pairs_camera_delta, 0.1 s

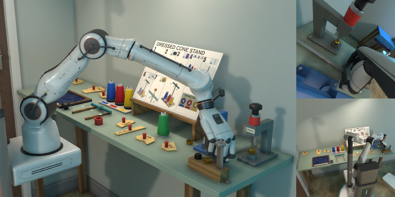R 252 224 1572, -12 89 44, 56 42 -71, 13, tips 25 42 155, 25 91 157, 9 62 105, -14 57 94, -31 56 85. Base. Camera 1490, 0 -96 -30

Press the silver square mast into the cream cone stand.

position x=+0 y=+6 z=+2 grip=-1 thumb thumb_x=+0 thumb_y=+0 thumb_z=+0 index index_x=+0 index_y=+0 index_z=+0 middle middle_x=+0 middle_y=+1 middle_z=+0 ring ring_x=+0 ring_y=+0 ring_z=+0 little little_x=+0 little_y=+0 little_z=+0
